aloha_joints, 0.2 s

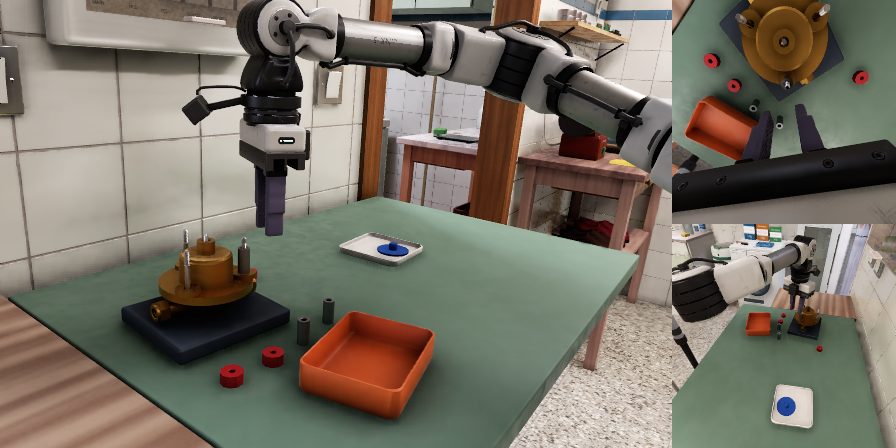R joints 33 107 -86 96 -72 91 5, 732 152 995, -1 1 -100, 86 -52 -1, 28. Torso joints 610. Base. Camera 322 626 1183, 53 -80 -29, -83 -56 5
[0.580, 1.870, -1.507, 1.683, -1.253, 1.596, 0.091, 0.26, 0.610, 0.000, 0.000, 0.000]

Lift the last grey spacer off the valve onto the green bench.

[0.502, 1.887, -1.534, 1.572, -1.249, 1.606, 0.181, 0.26, 0.610, 0.000, 0.000, 0.000]
